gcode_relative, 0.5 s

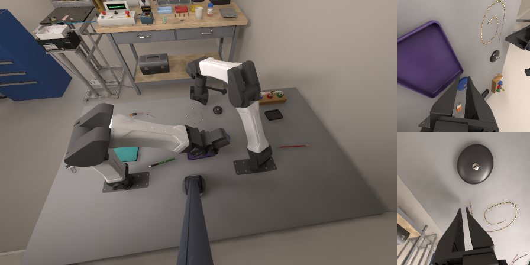R 458 -120 31, 3 8 -100, -99 11 -2, 12. L 210 -74 67, 51 -37 -78, 65 -43 63, 18. Camera -93 -9 629, 51 -6 -86, -13 -99 0

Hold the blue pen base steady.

T1 G91 G1 X0.0 Y0.3 Z-0.2
T2 G91 G1 X-3.1 Y-67.4 Z-21.2 A4.9 B-8.0 C-13.0 S18.0
